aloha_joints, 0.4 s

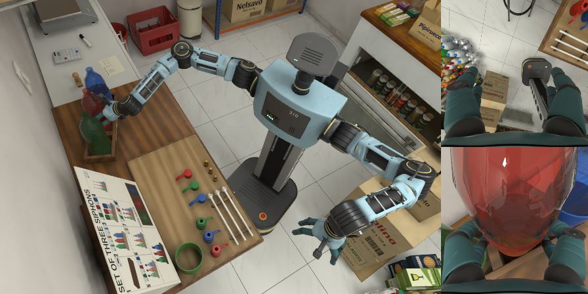R joints 106 73 -123 80 -140 65 2, 541 -660 119, 33 -74 -59, -91 -41 0, 90, tips 19 -53 131, 19 54 131, -19 49 132, -19 -50 132. L joints 143 57 -126 89 116 -101 116, 464 348 290, 0 0 -100, 0 -100 0, 112, tips 19 66 131, 19 -66 131, -19 -66 131, -19 66 131. Torso joints 687. Base. Camera 867 230 1165, -45 -31 -84, -64 76 7
[2.499, 0.992, -2.203, 1.555, 2.030, -1.765, 2.023, 1.00, 0.019, 0.066, 0.131, 0.019, -0.066, 0.131, -0.019, -0.066, 0.131, -0.019, 0.066, 0.131, 1.850, 1.276, -2.140, 1.391, -2.435, 1.130, 0.035, 0.81, 0.019, -0.053, 0.131, 0.019, 0.054, 0.131, -0.019, 0.049, 0.132, -0.019, -0.050, 0.132, 0.687, 0.000, 0.000, 0.000]

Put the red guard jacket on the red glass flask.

[2.497, 0.989, -2.203, 1.552, 2.031, -1.764, 2.023, 1.00, 0.019, 0.066, 0.131, 0.019, -0.066, 0.131, -0.019, -0.066, 0.131, -0.019, 0.066, 0.131, 1.825, 1.267, -2.144, 1.374, -2.436, 1.107, 0.051, 0.67, 0.019, -0.019, 0.129, 0.019, 0.000, 0.122, -0.019, -0.001, 0.122, -0.019, 0.000, 0.122, 0.687, 0.000, 0.000, 0.000]
